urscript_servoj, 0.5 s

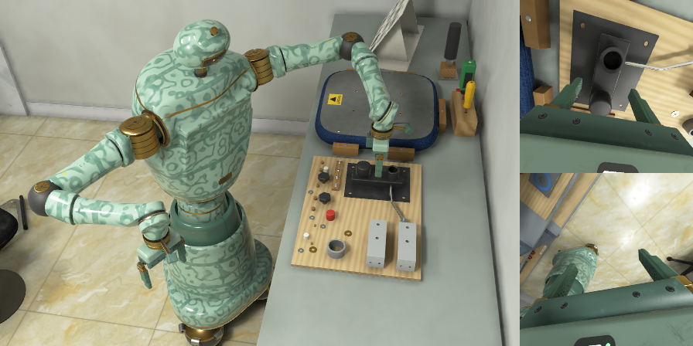R joints 105 92 -97 129 121 -105 70, 358 -408 110, -1 0 -100, 0 -100 0, 110. L joints 116 57 -115 97 122 -90 98, 527 341 94, 0 0 -100, 55 -83 0, 84. Torso joints 241. Base. Camera 1325 -927 1367, -55 51 -66, 72 69 -6
servoj([1.8305, 1.6137, -1.6924, 2.2474, 2.1094, -1.8411, 1.2137]) # right
rq_move(0) # right
servoj([2.0188, 0.9919, -2.0119, 1.6867, 2.1311, -1.5640, 1.7023]) # left
rq_move(60) # left
set_torso([0.241])
set_base([0.000, 0.000, 0.0000])

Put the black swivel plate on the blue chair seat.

servoj([1.8703, 0.9733, -2.0106, 1.6528, 1.9916, -1.4143, 1.6489]) # left
